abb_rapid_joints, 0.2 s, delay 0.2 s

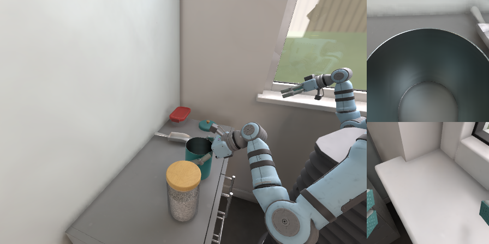R joints 34 6 118 15 -97 -3, 546 -195 221, 80 17 -58, 20 -98 0, 120. L joints -2 44 126 3 -89 -121, 407 457 107, 58 53 -62, 67 -74 0, 105. Torso joints 318. Camera -19 711 542, 78 -36 -51, -41 -91 1
T_ROB_R: MoveAbsJ [33.7,5.9,118.1,15.2,-97.4,-2.9], vmax, fine, tool0;
T_ROB_R: g_MoveTo 119.9;
T_ROB_L: MoveAbsJ [-1.9,44.2,125.5,2.6,-88.8,-121.0], vmax, fine, tool0;
T_ROB_L: g_MoveTo 104.9;
Set_torso [317.6];

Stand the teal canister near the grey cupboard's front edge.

T_ROB_R: MoveAbsJ [33.7,5.8,118.2,15.1,-97.3,-2.9], vmax, fine, tool0;
T_ROB_R: g_MoveTo 120.0;
T_ROB_L: MoveAbsJ [-3.6,42.1,124.1,0.4,-86.4,-121.3], vmax, fine, tool0;
T_ROB_L: g_MoveTo 93.0;
